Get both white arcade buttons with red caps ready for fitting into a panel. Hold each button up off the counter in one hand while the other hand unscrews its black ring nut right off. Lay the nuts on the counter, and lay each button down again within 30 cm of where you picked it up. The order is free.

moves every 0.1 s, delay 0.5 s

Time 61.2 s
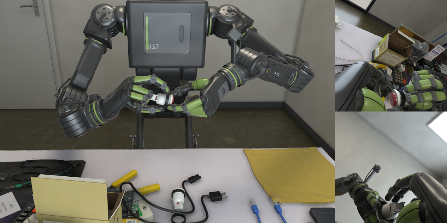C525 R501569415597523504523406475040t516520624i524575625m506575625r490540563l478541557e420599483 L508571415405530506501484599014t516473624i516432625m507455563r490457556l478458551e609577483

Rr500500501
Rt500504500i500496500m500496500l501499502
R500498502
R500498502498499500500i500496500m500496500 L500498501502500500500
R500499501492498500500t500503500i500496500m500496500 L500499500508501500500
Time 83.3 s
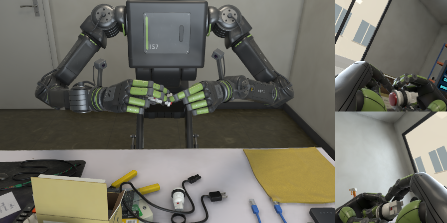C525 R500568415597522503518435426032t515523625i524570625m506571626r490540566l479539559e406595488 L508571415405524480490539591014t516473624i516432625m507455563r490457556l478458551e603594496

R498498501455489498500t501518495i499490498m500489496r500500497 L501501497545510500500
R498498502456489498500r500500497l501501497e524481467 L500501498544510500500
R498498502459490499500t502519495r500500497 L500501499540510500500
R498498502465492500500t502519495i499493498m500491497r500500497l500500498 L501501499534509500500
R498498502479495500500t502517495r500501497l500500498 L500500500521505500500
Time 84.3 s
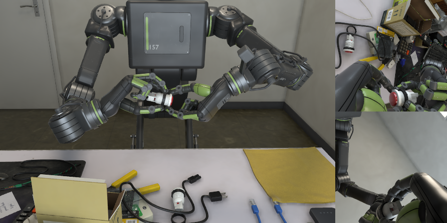C525 R499569415598522503517417552026t515527624i523567625m506568625r490540559l479540553e433591468 L507571414407504537519420556014t516473624i516432625m507455563r490457556l478458551e600569471

Rt500508498i500497499m500496498r499502499 L501500500
Rt500507499i499498500m500497499r500501499
R499499501501500501500t500503500i500499500m500499500r500499500 L501500500499500500500
R500499500503501501500t500499500i500501500m500501500 L501500500497499500500
R500499500507502500500t500497500i500503500m500503500 L500499501492498500500
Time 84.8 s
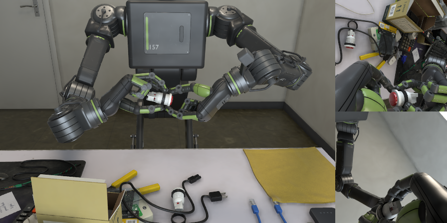C525 R499569415598522503517417553026t515526624i524567625m506568625r490542557l478542551e433591468 L507571414407504538519419556014t516473624i516432625m507455563r490457556l478458551e600569471

R500499501514503500500t500496500i500505500m500505500 L500498502486497500500
R500499502526506501500t500494500i500505500m500505500r500499504l500499501 L500498503474494499500
R500499502538509501500t500496500i500504500l500498505e488523529 L500497503462491499500
R500499502544510501500r500499507l500499504 L500497505456490500500
R500498502545511501500m501501500 L500497506455490500500
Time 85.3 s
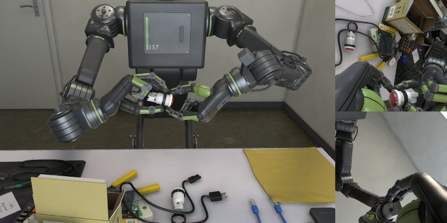C525 R500569415597522503518414549031t515523625i524569625m506570625r490541556l478542551e433591469 L508571414407506536518422560014t516473624i516432625m507455563r490457556l478458551e601569472

R501499501544511501500i500501500r500500504l500500502 L499497505456490500500
R501499500544511501500 L498497505456490500500
R501498500540510501500r500500502 L498499505460491500500
R501498501534508500500l501500502 L499500504466491500500t504475491
R500498501521505500500 L500500502479494500500
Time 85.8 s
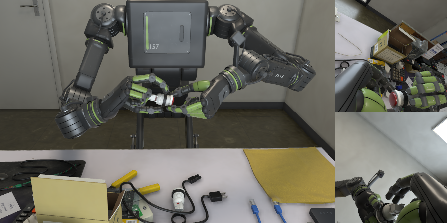C525 R500569415597523504523405480041t515519625i524575625m506575625r490540563l478540555e424601483 L508571414404525509504479598014t516473624i516432625m507455563r490457556l478458551e609575483

R499499501 L500501501492498500500
Rl500499501
hold
hold
hold
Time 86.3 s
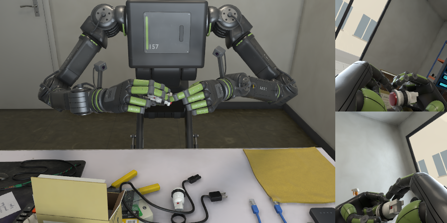C525 R500569415597522504517439423042t515518625i524575625m507575625r490540566l479540558e404593488 L507571415405523478490543590014t516473624i516432625m507455563r490457556l478458551e603594496

R500499501499500500500t500506500i500495500m500495500 L500499500501500500500
R500499501497500500500 L500499500503501500500
R499499501490498500500t500506500i500495500m500495500 L500499500510502500500
R500500501483496499500t500501500i500498500m500498500 L500499499518504500500
R500500501472493499500t500505499i500498500m500498499r500501499 L500499499528507500500
R500500501463491499500t501514497i499494499m499493498r500500497l501501498 L501499498537508500500
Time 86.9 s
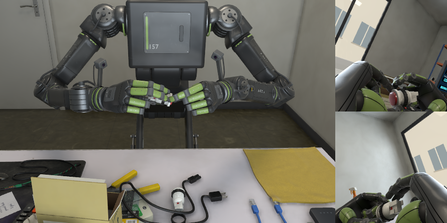C525 R500569415597522504517439423039t515520625i524574625m507574625r490540566l478539559e404593488 L507571415405523478490544589014t517473624i516432625m507455563r490457556l478458551e603595496

R499500501459491499500t502521494i499490498m499490497 L502500496541509500500t501476492e509460473
R499499501457490499500t501520494m499489497r500500497l501500497 L501500496543510500500e495477476
R498498501456489499500i499491498r500500497l500500498 L500500498544510500500e486486476
R498498501451489499500t501516495i499492498m500490497r500500497l500500498 L500501498548511500500
R499499501448488498500t501514496i499494498m501492497r500500497l500500498 L500503498551512501500
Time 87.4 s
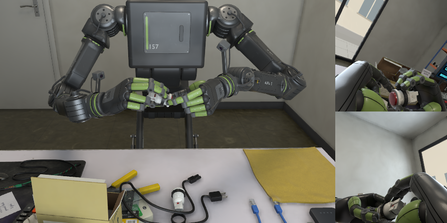C525 R500569415597523504522413456027t515526624i524568625m506570625r490540565l479539559e418601487 L507571415404526497498503600014t517473624i516432625m507455563r490457556l478458551e609580487

R499498501451488499500t501512497i499496499m501494498r500500497l500501498 L500502499548512501500
R499498502458490500500t500511497l500501498e506466471 L500502500542511500500
R498497502474493500500r500501498l500501498 L500500501526507500500
R498498502490497500500t499510498i500496499m499495498l500501498
R499499502r499501499
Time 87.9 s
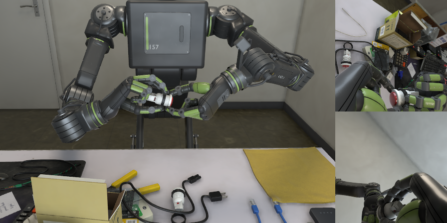C525 R500569415598522503519412544026t516526624i524567625m506568625r490540560l479540555e432593470 L507571414406508534517425564014t516473624i516432625m507455563r490457556l478458551e601570473

Rr499501499l500501499
Rt500508498i499497499m500496498
R500499500502501500500t500503500i500499500m500498500
R500499500503501500500t500499500i500501500m500501500r501499501l500499500 L500500501497499500500
R500499501509502501500t500497500i500503500m500503500 L500500501490497500500
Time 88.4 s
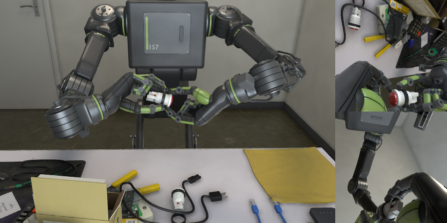C525 R500569415597522504511438577027t515526624i524567625m506569625r490541557l478541552e434583462 L507571414411490544524407527014t516473624i516432625m507455563r490457556l478458551e593568466

R500499502517504501500t500496500i500505500m500505500 L500499501482496499500
R500499502532508501500t500494499i500506500m500506500r500500502l500500501 L501497502468493499500
R499499502547511502500r499501505l501499505 L501496503454489499500
R499499502553513501500m500502500l500499504 L500496505447487499500
R500499502554513501500t500499500r500500503 L500495505445487499500
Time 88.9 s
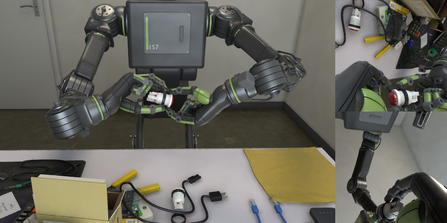C525 R500569414597522504513433573031t515524625i524569625m506570625r491540557l478541551e434584463 L507571414410493543523408533014t516473624i516432625m507455563r490457556l478458551e595568467

R500499502551512501500r500500502l500500502 L500496505449489500500
R500499501547512500500r500500502 L499497506454490500500
R501499500544511500500r500500502 L498498505456490500500
R501498501542510501500t500501500r500500502l500500502 L498498505457491500500
R501498501533508501500 L499499504467492500500
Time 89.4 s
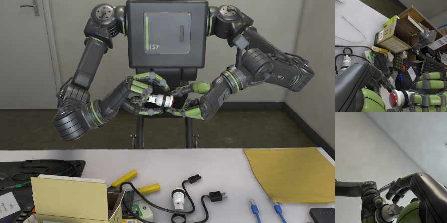C525 R500569415597523504523403497042t515518624i524575625m506576625r490541562l478540556e423598479 L508572414404524516507464593014t515473624i516432625m507455563r490457556l478458551e608574480

R500499501517505500500r500499501 L500500502483495501500
Rl501499501 Lt504475492
L500500500
hold
R500499501t500504500i500496500m500495500 L500499501501500500500
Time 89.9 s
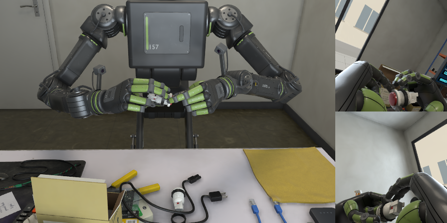C525 R500569415597522504518436425042t515518624i524575625m506576625r490541565l478540559e402591487 L507571415405525480491541591014t515473624i516432625m507455563r490457556l478458551e604593495

R499499501498500500500 L500499501502500500500
R500499501494499500500t500504500i500496500m500495500 L500499501505501501500
R500499501487497500500t500503500i500496500m500495500e519518503 L500499500512503501500
R500499501478494500500t500503500i500496500 L500498499522505500500
R500501501468492500500t500499500i500501500m500499500 L501498497533508500500
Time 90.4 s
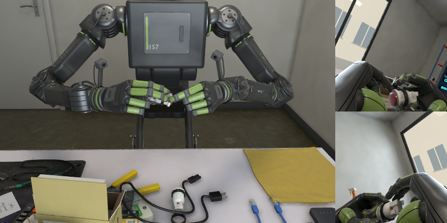C525 R500569415597522503516439422040t515519624i524574625m506575625r490540566l479539559e401590487 L507571415405523477489544589014t517473624i516432625m507455563r490457556l478458551e602595496

R499500501460491499500t500505499i499498500m500497499l500500499 L501500497540509501500
R499500501456490498500t501514497i499494498m500493497r500500497l500500498 L502500496544509500500e503465473
R500499501455489498500t501521495i499490498m500490496l501500497 L501500497545511500500t502475491e490479474
R499499501452488499500m500490496r500500497 L500500498547512501500
R499499501448488499500t501520494i499491498m500489496r500500497l501501497 L499501498552512501500
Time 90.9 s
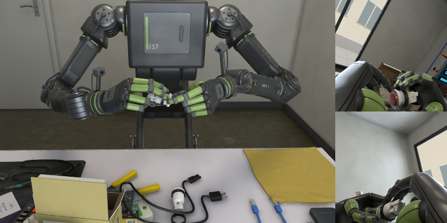C525 R500569415597523504522417448030t516523624i524568625m506569626r490540566l479539559e413598487 L507571415404526493496512599014t517473624i516432625m507455563r490457556l478458551e608584489

R499498501448488499500t501518495i499492498r500500497 L499501499552512501500
R500498501453489499500t501516496i499493498m500490497r500500497l500500498 L499501500547512501500
R500498502464491500500t501514496i499494498m499491497r500500497l500500498 L499501501534509500500
R500498502482495501500t500513497i499495499m499493498l500500498 L499500502516504500500
Rt500510498i499497500m500494499r500501498l500501498 L499499502504501500500
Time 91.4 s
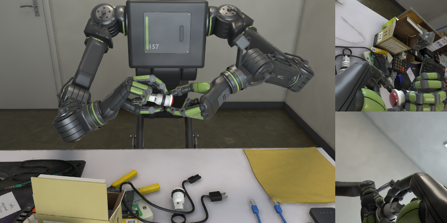C525 R500569415597522503520409536026t516526624i524566625m506568625r490540562l479539556e430593471 L507571414406511531515430570014t517473624i516432625m507455563r490457556l478458551e602571474

Rt500507499i500498500m500496499
Rl500501499
Rt500504499i500498499m500497499
R499499501501501500500t500501500i499500500m500499500l500499500 L499500501498500499500
R499499501505502500500t500499500i500502500m500502500l500499501 L499499502494499499500
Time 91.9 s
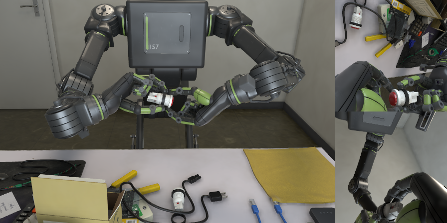C525 R500569415597522504511439579026t516525624i523567625m506568625r491540558l479540552e434582462 L507571414410489543523406524014t516473624i516432625m507455563r490457556l478458551e593568466

R499499501513503500500t500497500i500504500m500504500 L500498502488497500500
R500499502525506501500t500494500i500508500m500508500r500500502l500500502e497519513 L501497502476494500500
R500499502540509501500t499495500r500499504l500500503 L501497502459491499500
R500498502551512501500l500499503 L501496504448488499500
R499498502555513501500m500501500r500500505l500500502 L500496505445487499500
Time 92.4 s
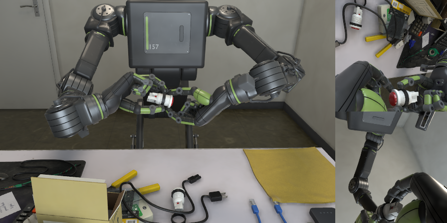C525 R500569414597523503512437576029t516523625i523568625m506568626r491540557l478540552e433583462 L507571414410491543522407528014t516473624i516432625m507455563r490457556l478458551e593568466

R499498502553513501500l500500502 L500496505446488499500
R500499501550512501500r499501503 L499497505450489500500
R501499501547512501500l501500502e465501525 L499497506453489500500
R501499501544511501500r500500502 L499498505456490500500
R501498501539510500500r500500501l500500502 L499499504461491500500
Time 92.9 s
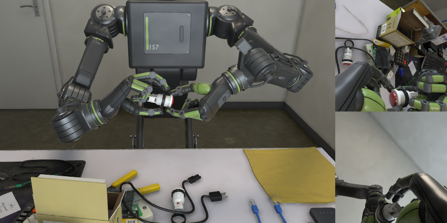C525 R500569415597523504523403508042t515518625i523575625m506576626r491540562l478539556e426597477 L508572414404520521509453588014t516473624i516432625m507455563r490457556l478458551e606574479

R499498501524506500500 L499501503476494500500
L500501501491497501500
R500499501501501500500l501499501
hold
L500500501501500500500
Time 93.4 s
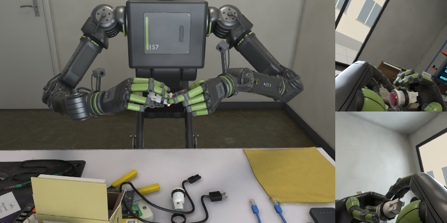C525 R500569415597523504518434427043t515518625i523576625m506576626r490540566l479540558e405593487 L507571415405525481491537592014t516473624i516432625m507455563r490457556l478458551e604592494

hold
hold
R500499500499499500500t500506500i500495500m500494500 L500499500501500500500
R501499500497499500500 L500499500503500500500
R500500501490498500500t500505500i500495500m500494500 L500499500509502500500
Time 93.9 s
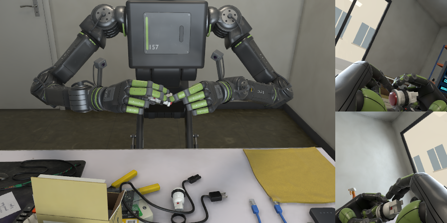C525 R500569415597522503516439422043t515518625i523576625m506576626r490540566l479539560e401591487 L507571415405523477489544589014t516473624i516432625m507455563r490457556l478458551e602596497

R500500502482496500500t500505500i500495500m500496500 L500498500517504500500t501476492i503523493
R500500501471493499500t500505499i500498500m500497499l500500499 L500498498530507501500
R500500501461491499500t501513497i500495499m500493498r500500497l500500498 L501500497540509501500
R500500501456490499500t501520494i499492497m500490496l501500497 L502501496544510500500
R499499501454489499500t501517495i499492498r500500497 L501501497545510500500e494474473
R498498501453489498500m500490496r500500497l501501497 L501501498547511500500
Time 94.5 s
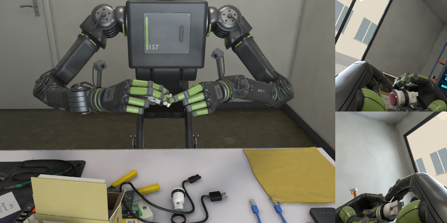C525 R500569415597523503518431430031t515523625i523570625m506570626r490540566l479539560e407596488 L507571415405525482491534593014t516473624i516432625m507455563r490457556l478458551e604592493

R498498501450488498500t501516496r500500497 L500502498550512500500
R499497501447487499500i499494499m499491497r500500497l500500498 L500502499552513501500
R499497501451488499500t500515496r500500497l500500498 L500502499549512501500
R499498501460490499500t500514497i499495499m500493498l500500498 L499501500540510500500
R498498501477494500500t500512497i500496499r500501498l500501498 L499500502522506500500
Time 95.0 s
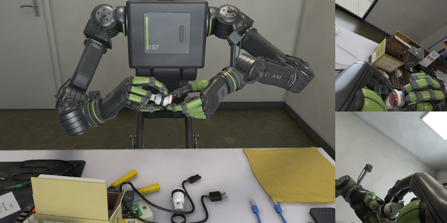C525 R500569415597523503523403501026t516526624i523567625m506568625r490540563l479539557e426598477 L507572414404521518508459591014t515473624i516432625m507455563r490457556l478458551e606574478

Rt499510498i500497499m500494498r500501498
Rt499509498m500495498l500501499
Rt499507498i499497499r500501499l500501499
Rt499505499i500498500m500497499
R500499500501501500500t500501500i500499500m500499500
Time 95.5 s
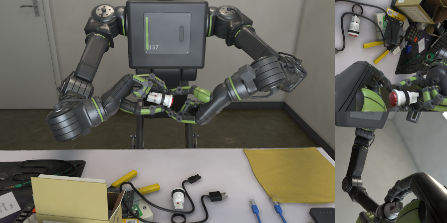C525 R500569414598522504511437577026t516526624i523567625m506568626r490540559l479540553e434583462 L507571414410490543523406526014t515473624i516432625m507455563r490457556l478458551e592569466

R500499501504502500500t500499500i500501500m500501500r500499501l500499501 L500500501496499499500
R500499501510503501500t500497500i500503500m500503500 L500499501489497499500
R500498502520505501500t500495500i500506500m500506500 L500498502479495500500
R500499502536508501500t500494500i500507500m500506500r500500503l501499504 L501497502464492500500
R499499502549511501500t499496500i500504500r500499504 L501496503451489499500
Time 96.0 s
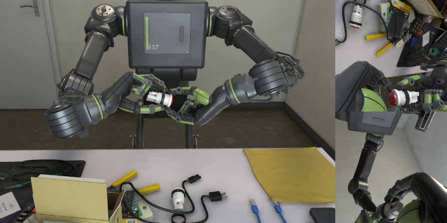C525 R499569415597522504511439578028t516525624i524568625m507569626r490541557l478541551e434583462 L507571414411489544523406524014t515472624i516432625m507455563r490457556l478458551e592569466

R499498502554513501500m500501499l500500502 L501496504445487499500
R499498502555513501500r499501504l500500502 L500496505445487499500t504476492
R500499502552512501500r500501504 L499496505448488500500
R500499501548512501500r500501503l500500502 L499496506452490500500
R500499500545511501500r500500502l500500502e461490519 L499497505455490500500
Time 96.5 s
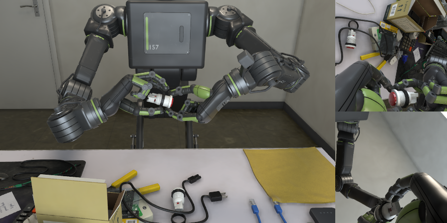C525 R500569415597523504520409535041t516519625i524575625m507576626r490540560l479539555e429593471 L507572414406512532515431571014t515472624i515432625m507455563r490457556l478458551e602572474

R501499501542510501500 L498499504458490500500
R501499501529508500500 L499501503471493500500
R499499501512504500500l501500501 L500501502488497500500
L501500500497499501500
hold
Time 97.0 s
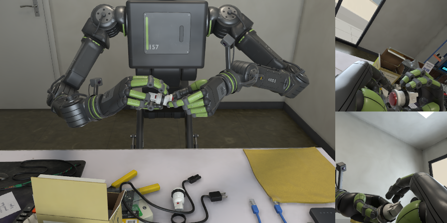C525 R500569415597523504521421442042t515518625i524575625m507576625r490541565l478539558e410597487 L507571415404527490495519598014t516472624i515432625m507455563r490457556l478458551e607587490

R501499501
Rt500503500i500498500m500498500
R500499501499500500500t500505500i500495500m500495500 L500499501501500500500
R500499501498500500500t500505500 L500499501502499501500
R500499501493498500500t500505500i500495500m500495500 L500499501507501501500
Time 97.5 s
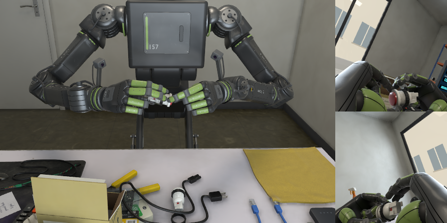C525 R500569415597522503517440422042t515518625i524575625m507576625r490540566l479539559e401590487 L507571415405523477489544589014t516473624i515432625m507455563r490457556l478458551e602596497

R500499501485496500500t500501500i500499500m499500500 L500498500515503500500
R500499501473494499500t500506498i499498499m500498499r500500499l500500499 L500498498527506500500
R500500501462491499500t501515496i499493498m500493498r500500497l500500497 L500499497538509501500
R499500500455490499500t501522494i499489498m500489497 L502500496545510500500
R499499500452489498500t501519495r500500497l501500497 L502501496547510500500e497472472
R499499501451488498500t501519495r500500497 L501501498548511500500e484484472
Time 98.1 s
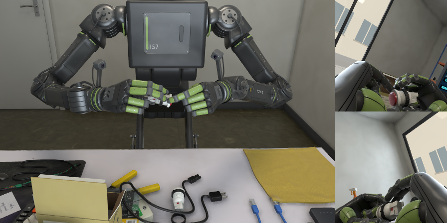C525 R500569415597523504518433428031t515523625i524569625m507570625r490540566l479539559e405594487 L507571415405524480490536593014t516472624i515432625m507455563r490457556l478458551e603593495

R499498501449488499500t502518495i499492498r500500497l501501498 L500501499551513501500
R499497501447488499500t502516496i499494498m499492497r500500497l500500498 L500501498553513501500
R499498501450488499500t501514497i499495499m499493498l500500498 L500502499550512500500
R499498501458489499500t500512497i499496499m500495498r500501497l500500498 L499502500541510500500
R499497501476494500500t499511497i499497499l500501498 L499500501524506500500
